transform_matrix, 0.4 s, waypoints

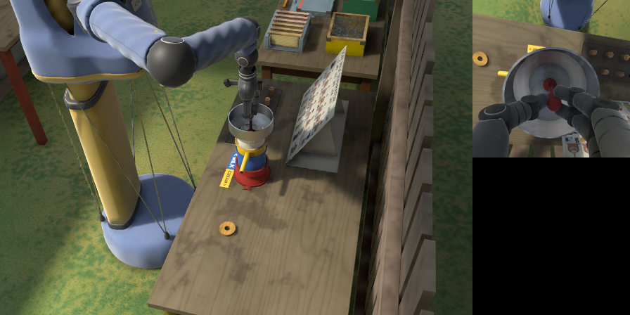R 572 -268 317, 2 8 -100, 10 99 8, 7, tips 0 -15 175, 15 13 177, -15 16 177. Base. Camera 698 -1681 1507, -9 70 -71, 100 9 -4
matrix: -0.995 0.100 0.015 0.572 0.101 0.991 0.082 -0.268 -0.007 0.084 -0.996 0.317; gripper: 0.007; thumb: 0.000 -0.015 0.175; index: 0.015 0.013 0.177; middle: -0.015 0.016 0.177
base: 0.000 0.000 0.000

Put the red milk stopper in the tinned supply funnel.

matrix: -0.995 0.100 0.015 0.573 0.101 0.992 0.081 -0.268 -0.007 0.083 -0.997 0.319; gripper: 0.014; thumb: 0.000 -0.020 0.175; index: 0.015 0.017 0.177; middle: -0.015 0.020 0.178
